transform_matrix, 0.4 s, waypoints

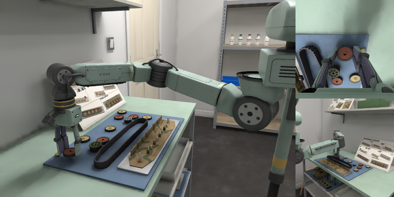R 780 207 51, 0 0 -100, 100 1 0, 47. Base. Camera 302 706 417, 35 -89 -29, -93 -37 -1
matrix: -0.009 1.000 0.000 0.780 1.000 0.009 0.002 0.207 0.002 0.000 -1.000 0.051; gripper: 0.047
base: 0.000 0.000 0.000

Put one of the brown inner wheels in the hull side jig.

matrix: -0.009 1.000 0.000 0.729 1.000 0.009 0.001 0.176 0.001 0.000 -1.000 0.087; gripper: 0.038
